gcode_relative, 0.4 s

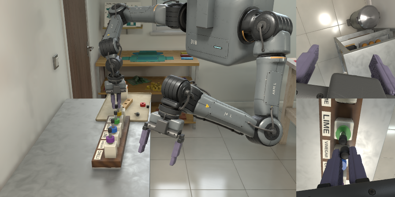R 317 -356 1067, 1 0 -100, -94 34 0, 16. L 490 220 1142, 33 1 -94, 50 -85 17, 94. Camera 967 874 1640, -52 -77 -36, -82 57 -1

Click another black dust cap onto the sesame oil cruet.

T1 G91 G1 X-36.9 Y-61.5 Z-4.3 A0.0 B0.3 C-14.5 S0.1
